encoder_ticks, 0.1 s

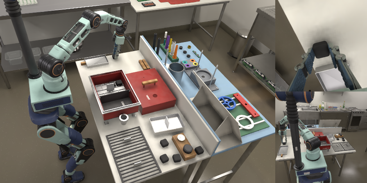R joints -33 60 3 61 4 67 35, 516 367 835, -17 1 -99, -4 -100 0, 39. Torso joints 338. Base. Camera 54 -1099 1940, 30 65 -70, 93 -37 6
1676,2732,2085,2743,2089,2808,2450,39,338,0,0,2048

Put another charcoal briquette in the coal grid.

1677,2702,2085,2754,2089,2825,2452,29,338,0,0,2048
